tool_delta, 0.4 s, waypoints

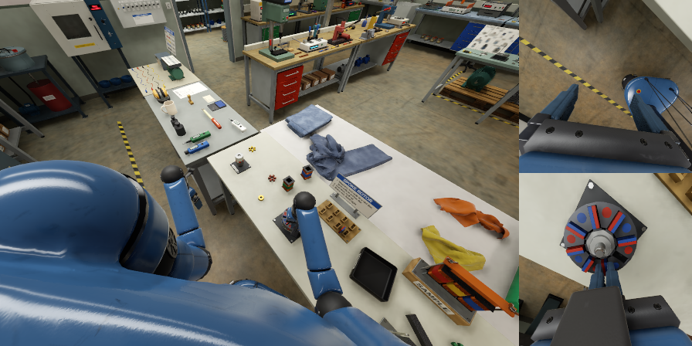R 162 777 308, 0 100 0, 99 0 -17, 8. L -328 731 409, -2 100 6, 88 5 -47, 94. Base. Camera 862, 0 78 62, 100 0 0

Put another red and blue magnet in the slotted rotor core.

R500500502500500500492 L500500500 B500500501
